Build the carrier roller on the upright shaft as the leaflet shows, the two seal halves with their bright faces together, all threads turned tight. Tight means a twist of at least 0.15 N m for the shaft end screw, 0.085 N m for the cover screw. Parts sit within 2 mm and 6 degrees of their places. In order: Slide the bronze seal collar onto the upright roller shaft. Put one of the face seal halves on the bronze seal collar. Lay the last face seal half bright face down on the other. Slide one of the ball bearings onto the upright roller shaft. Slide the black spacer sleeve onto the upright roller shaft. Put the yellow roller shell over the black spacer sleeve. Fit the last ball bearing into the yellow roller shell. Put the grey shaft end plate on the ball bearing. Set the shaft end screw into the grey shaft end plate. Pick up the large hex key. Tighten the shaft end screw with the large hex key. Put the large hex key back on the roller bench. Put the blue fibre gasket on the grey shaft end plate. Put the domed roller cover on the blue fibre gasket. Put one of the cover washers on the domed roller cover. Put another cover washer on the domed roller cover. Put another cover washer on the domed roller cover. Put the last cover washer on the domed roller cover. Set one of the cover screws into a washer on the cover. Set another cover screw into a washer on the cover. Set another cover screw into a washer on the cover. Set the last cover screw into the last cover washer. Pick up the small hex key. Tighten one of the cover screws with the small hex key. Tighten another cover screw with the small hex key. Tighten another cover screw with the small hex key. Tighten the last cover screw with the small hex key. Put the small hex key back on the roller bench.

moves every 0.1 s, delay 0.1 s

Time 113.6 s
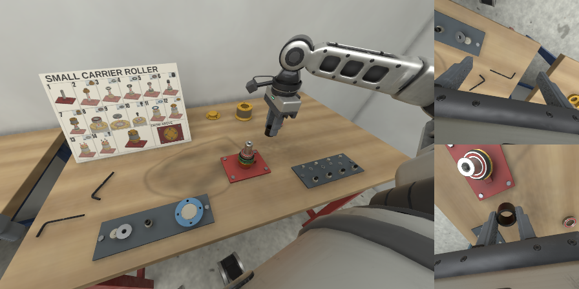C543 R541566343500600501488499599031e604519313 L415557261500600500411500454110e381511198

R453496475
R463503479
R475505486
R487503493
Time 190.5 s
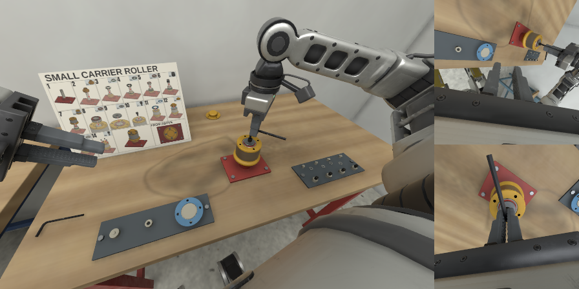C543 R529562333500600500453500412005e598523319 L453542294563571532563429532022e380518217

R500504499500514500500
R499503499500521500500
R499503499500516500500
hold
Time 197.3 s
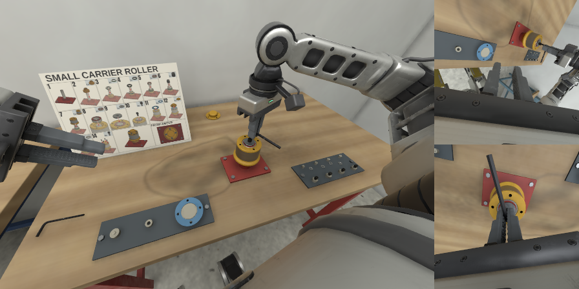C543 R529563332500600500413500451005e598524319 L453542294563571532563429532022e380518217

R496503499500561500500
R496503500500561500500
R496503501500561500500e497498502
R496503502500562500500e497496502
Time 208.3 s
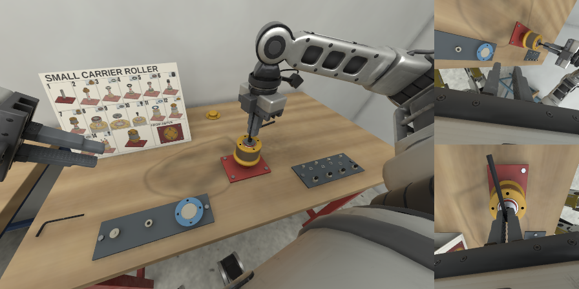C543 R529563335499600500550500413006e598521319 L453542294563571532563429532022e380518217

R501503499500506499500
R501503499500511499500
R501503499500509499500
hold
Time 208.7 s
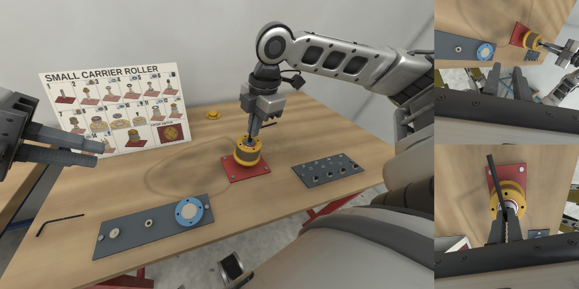C543 R529563334500600501540501408006e598521319 L453542294563571532563429532022e380518217

hold
R501503500500506500500
R501503499500511500500
R501503499499508500500
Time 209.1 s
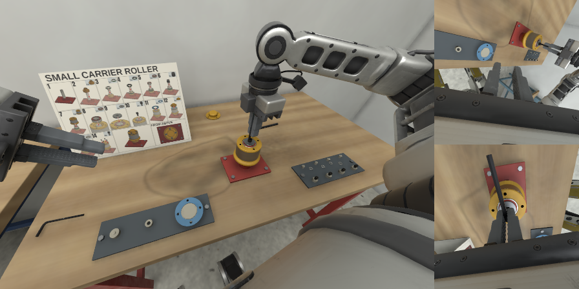C543 R529563334500600501533501405006e599521318 L453542294563571532563429532022e380518217

hold
hold
R501503499500507499500
R501503499500511499500
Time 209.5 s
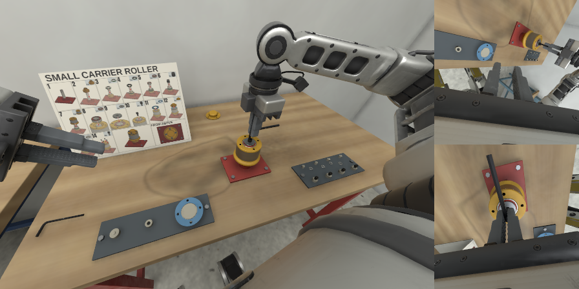C543 R529563334500600501527501404006e599521318 L453542294563571532563429532022e380518217

R501503499500508500500
hold
R500503500
R500503500499501499500
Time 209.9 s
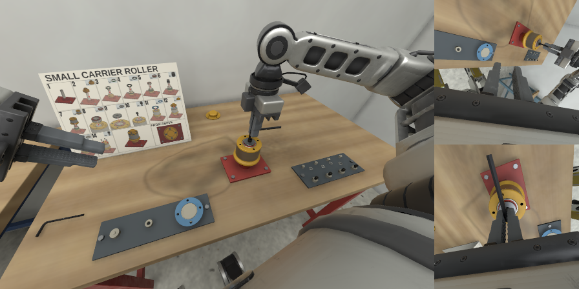C543 R529563334499600501520501402006e599521318 L453542294563571532563429532022e380518217

hold
hold
R500502500500497500490
R500502500500495500500
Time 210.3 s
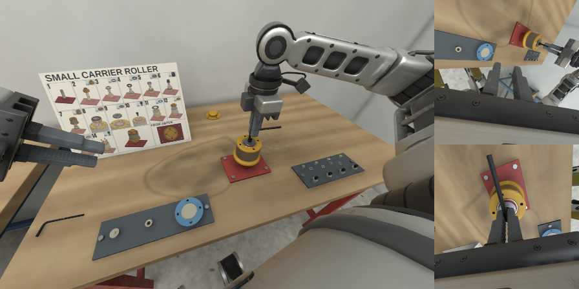C543 R529563334500600501521501402006e598521318 L453542294563571532563429532022e380518217

R500502500500496500500
hold
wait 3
R500498500
R500495500499497500500
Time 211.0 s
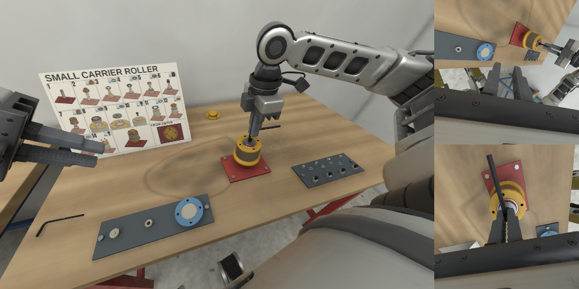C543 R529563334500600501525501403005e599521318 L453542294563571532563429532022e380518217

R499495501500482500500
R499498502500465500500e498497501
R499500503500455500500
R498499503500452500500
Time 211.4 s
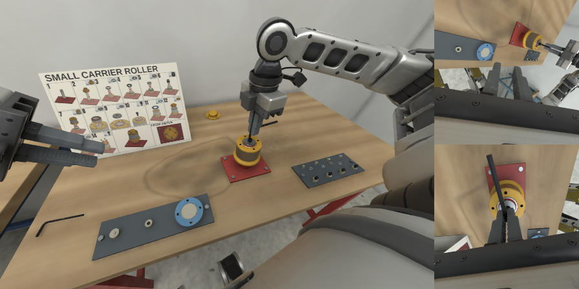C543 R529562334500600500557500418005e598520319 L453542294563571532563429532022e380518217

R497500502500451500500
R497500501500454500500
R499502501500471500500
R500503501
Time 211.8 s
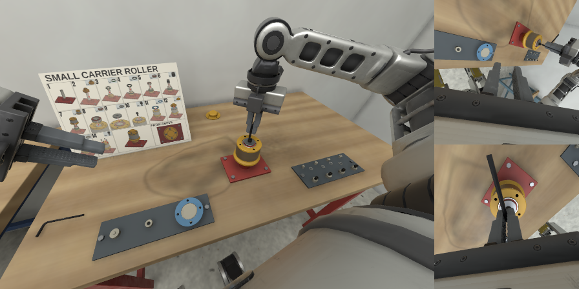C543 R528562335500600500596500471005e597521320 L453542294563571532563429532022e380518217

R500505500500501500500
R500505499500504500500
R500504499500505500500
R501503500500506500500
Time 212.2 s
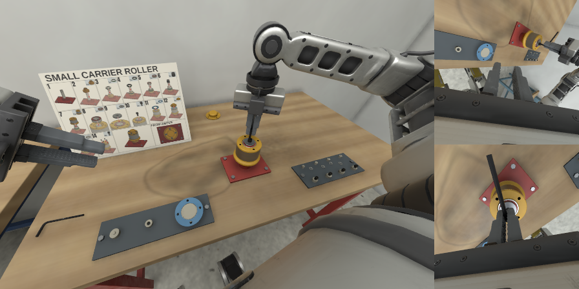C543 R528563335499600500596501471005e597522319 L453542294563571532563429532022e380518217

hold
hold
R500499500
R500496500
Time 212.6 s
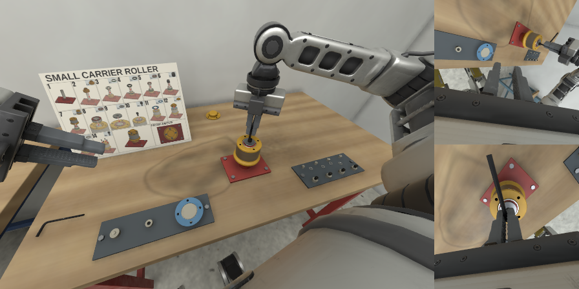C543 R528563335499600500594501467005e597522319 L453542294563571532563429532022e380518217

R500495500500498500500
R500498499500495500500
R500501500
R500502500
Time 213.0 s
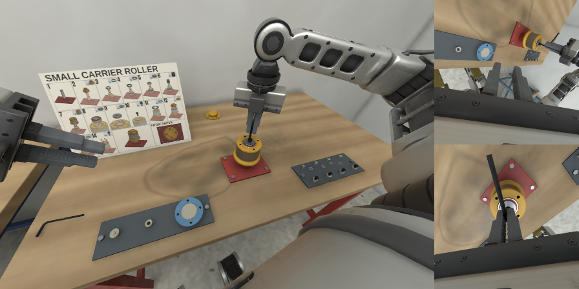C543 R528562335500600500596500471005e597522320 L453542294563571532563429532022e380518217

R500504500500502500500
R500505500500504500500
R500504500500505500500
R500503500500506500500
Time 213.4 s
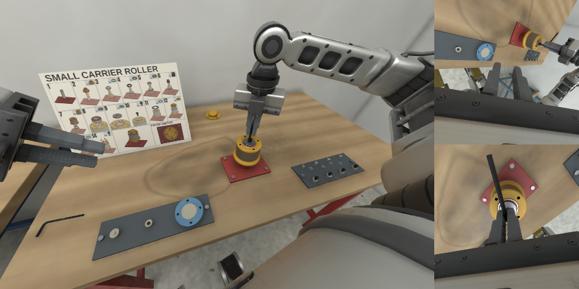C543 R528563335499600500595501468005e597522320 L453542294563571532563429532022e380518217

hold
hold
R500499500e501496499
R500496500
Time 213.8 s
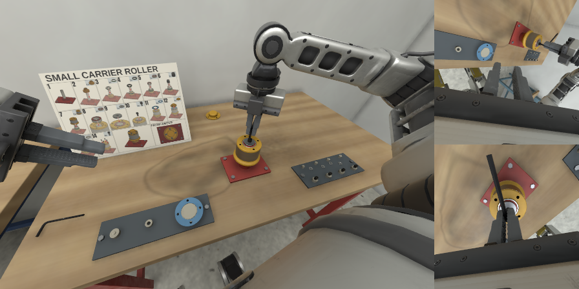C543 R528563335499600500593501463005e597521319 L453542294563571532563429532022e380518217

R500495500500497500500
R500497500500495500500
R501500501500500500500
R501502500500505500500
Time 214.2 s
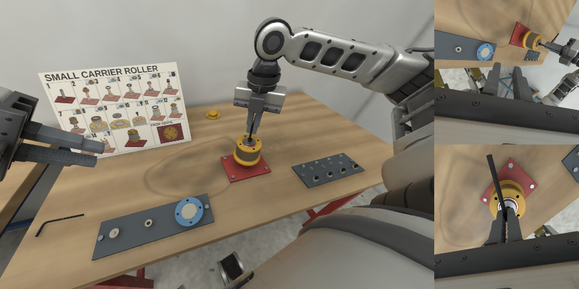C543 R528562335499600500594500467005e597521319 L453542294563571532563429532022e380518217

R500504500500506500500
R500505500500505500500
R500504500500505500500
R500503500500506500500
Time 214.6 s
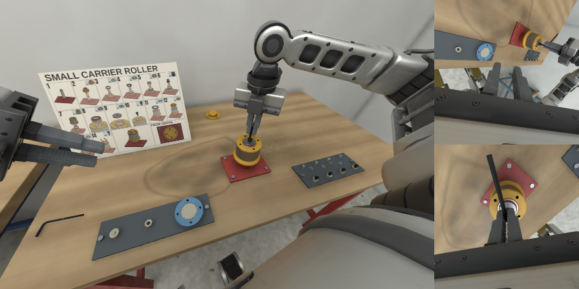C543 R528563335499600500591501459005e598521319 L453542294563571532563429532022e380518217

hold
hold
R500500500
R500497500500498500500
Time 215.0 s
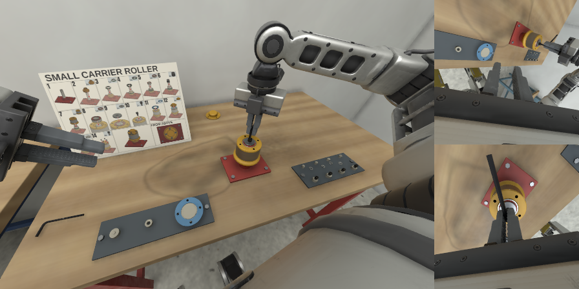C543 R528563335499600500589500455005e598521319 L453542294563571532563429532022e380518217

R500496500500487500500
R500497499500473500500
R501499498500460500500
R501500498500452500500
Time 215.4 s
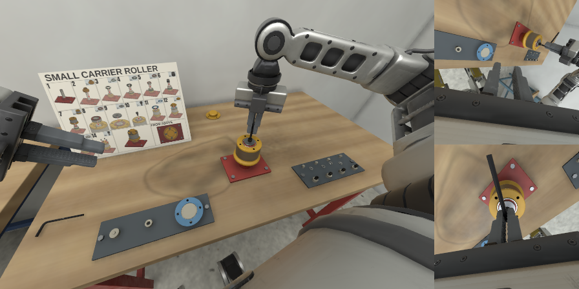C543 R528562335499600500600501490005e598521319 L453542294563571532563429532022e380518217

R501499498500448500500
R501499498500447500500e501498499
R501499498500446500500
R501499498500446500500
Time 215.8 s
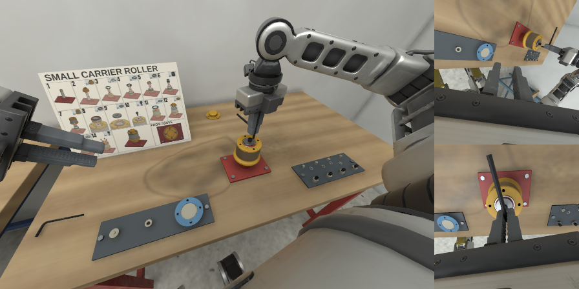C543 R529561334500600500578500563005e598521319 L453542294563571532563429532022e380518217

R501500498500446500500
R501500499500447500500
R501499499500447500500
R501499498500446500500e501498499
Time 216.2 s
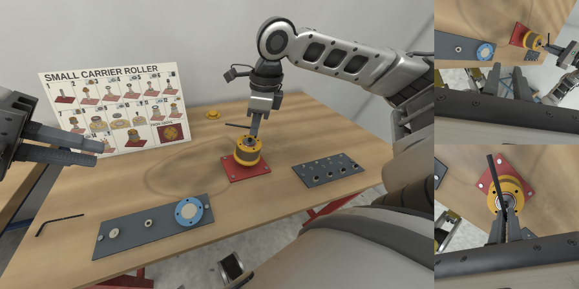C543 R529561333500600500510500600005e598522319 L453542294563571532563429532022e380518217

R501499498500446500500
R501499498500446500500
R502500498500446500500
R501499498500446500500
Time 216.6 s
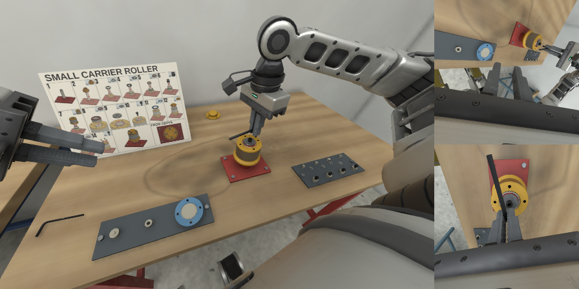C543 R530561332500600500435500576005e598522319 L453542294563571532563429532022e380518217

R501499498500447500500
R501499498500447500500e501500499
R501499498499446500500
R501499498499446500500
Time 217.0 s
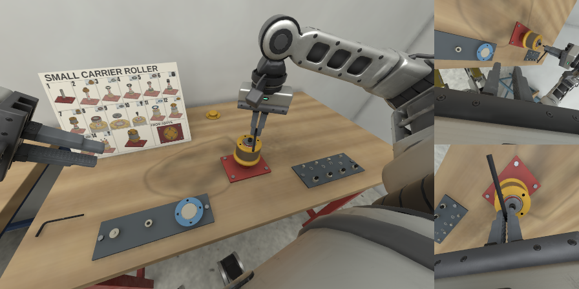C543 R530561332501600500400501507005e599523318 L453542294563571532563429532022e380518217

R501499498500447501500
R501500498500450501500e503498497
R501500499500460500500
R500499499500471500500
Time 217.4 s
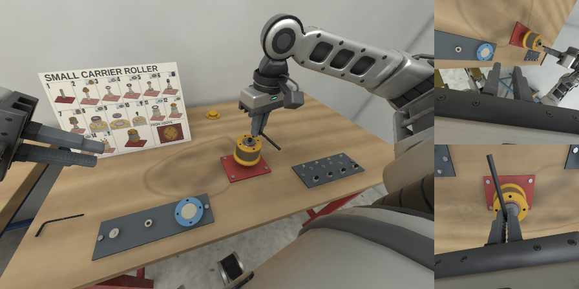C543 R531560331500600500420500441005e599523318 L453542294563571532563429532022e380518217

R500500499500484500500
hold
hold
hold
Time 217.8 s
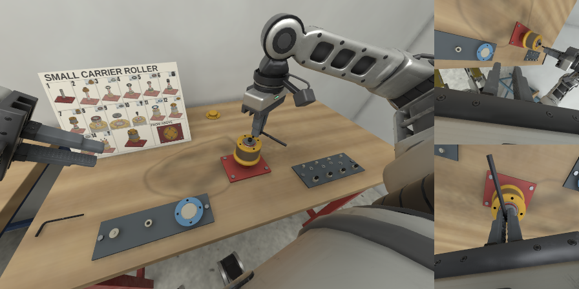C543 R531560331500600500429500430005e599523318 L453542294563571532563429532022e380518217

R497503503500498500500
R495506505500495500500
R496506504
R499505501
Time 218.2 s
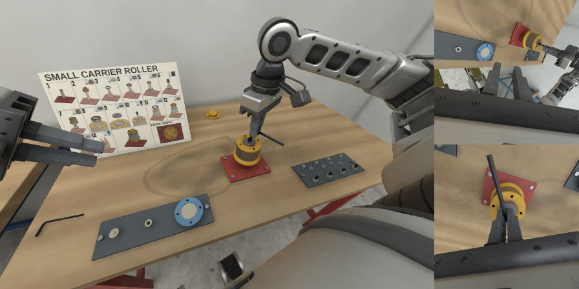C544 R529562332500600500432500427005e598523319 L453542294563571532563429532022e380518217

R500504500500502500500
R500503500500504500500
R499502500500508500500
R499502500500513500500
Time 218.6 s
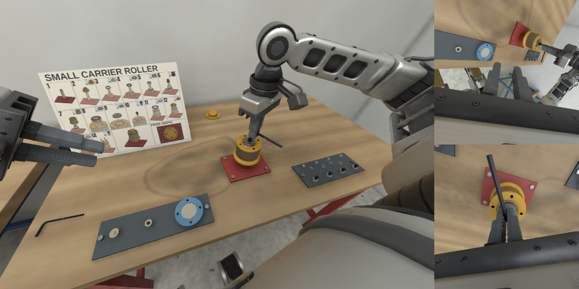C543 R529563332500600500428500431005e598524319 L453542294563571532563429532022e380518217

R499501499500515500500
R499500499500515500500
R499500500500510500500
R500500500
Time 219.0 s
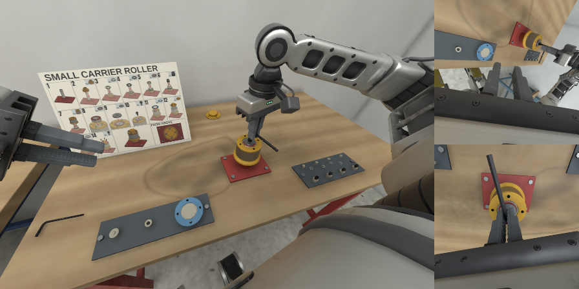C543 R529564332500600500415500447005e598524319 L453542294563571532563429532022e380518217

hold
hold
R500500500500505500506
R499499500500510500500
R499499500500508500500
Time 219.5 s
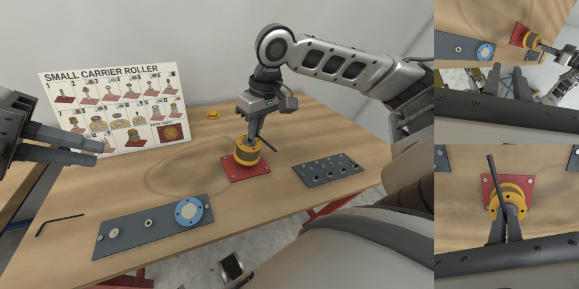C543 R529564332500600500413500451006e598524319 L453542294563571532563429532022e380518217

hold
hold
hold
hold
R500499500500506500500
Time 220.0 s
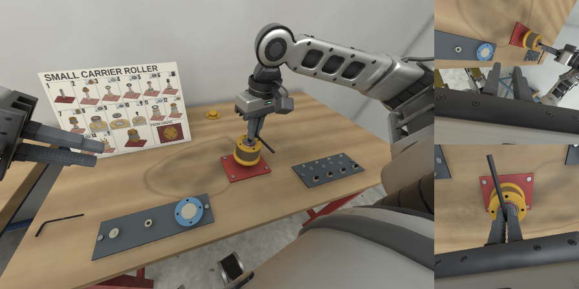C543 R529563332500600500410500456006e598524319 L453542294563571532563429532022e380518217

R499500500500511500500
R500500500500508500500
R500500500
hold
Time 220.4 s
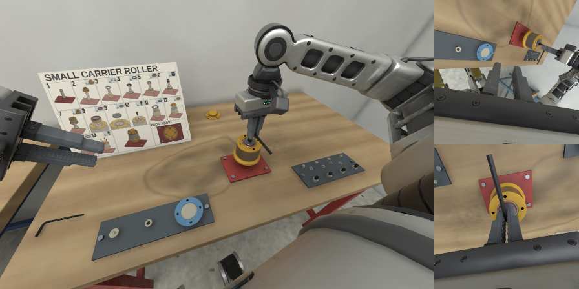C543 R529563332500600499406500465006e598524319 L453542294563571532563429532022e380518217

hold
R500500500501506500500
R499500500501511500500
R500500500500509500500
hold
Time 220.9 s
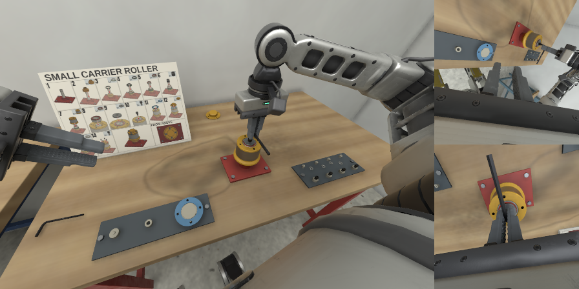C543 R528563331500600500403500474006e598524319 L453542294563571532563429532022e380518217

hold
R500500500500506500500
R499500500500510500500
R499500500500508500500
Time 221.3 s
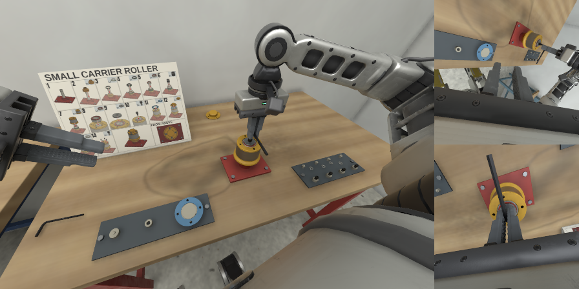C543 R528563331500600500402500481006e598524319 L453542294563571532563429532022e380518217

R500500500
hold
hold
R500500500500506499500
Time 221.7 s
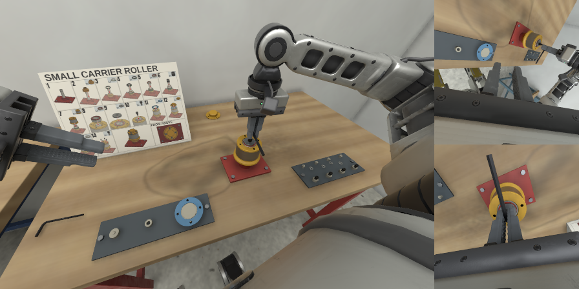C543 R528563331500600500401500486006e598524319 L453542294563571532563429532022e380518217

R499500500500511499500
R499500500500508500500
R500500500
hold
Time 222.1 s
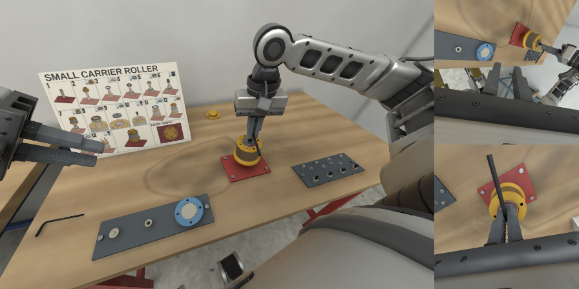C543 R528563331500600500400500496006e597524319 L453542294563571532563429532022e380518217

hold
R500500500500506500500
R499500500500511500500e499496500
R499500500500508500500
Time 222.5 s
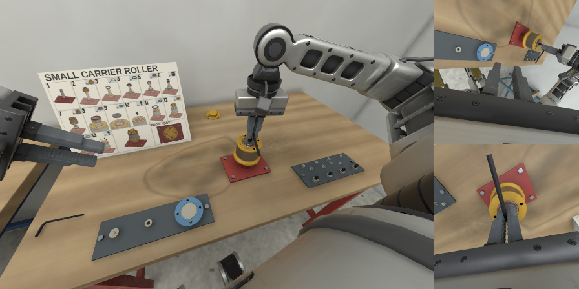C543 R528563331500600500400500502006e597524319 L453542294563571532563429532022e380518217

R500500500
hold
hold
R500500500500506499500
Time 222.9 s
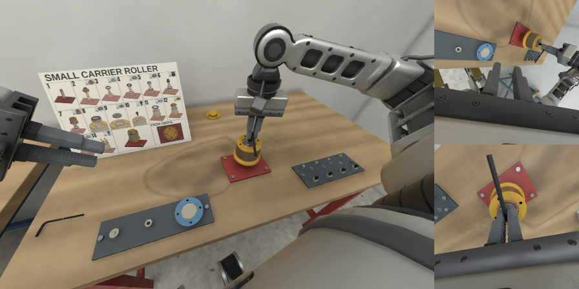C543 R528564331500600500400500507006e597523319 L453542294563571532563429532022e380518217

R499500500500511499500
R499500500500508500500
hold
hold
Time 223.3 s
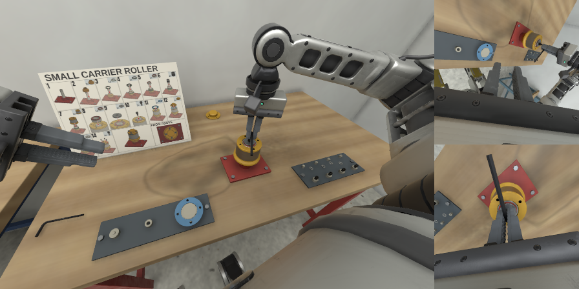C543 R527564331500600500401500517006e597523320 L453542294563571532563429532022e380518217

R500500500500506500500
R499500500500511500500
R500500500500508500500
hold
